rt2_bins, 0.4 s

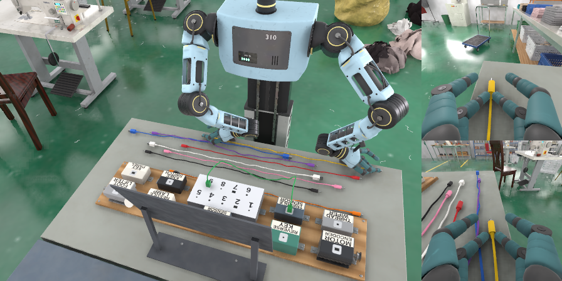R 101 -228 27, -5 -91 -42, -100 5 0, 43, tips 18 -29 130, 19 30 131, -19 13 131, -19 -13 131. L 103 473 27, -10 90 -42, 99 11 1, 44, tips 19 30 131, 19 -30 131, -19 -10 130, -19 8 130. Base. Camera 1119 225 1085, -65 -29 -70, -33 94 -7

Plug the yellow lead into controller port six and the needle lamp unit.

0 128 128 128 128 128 128 156 128 128 128 128 128 128 128 115 122 128 142 123 128 128 128 128 128 128 155 128 128 128 128 128 128 128 128 128 128 128 128 128 128 128
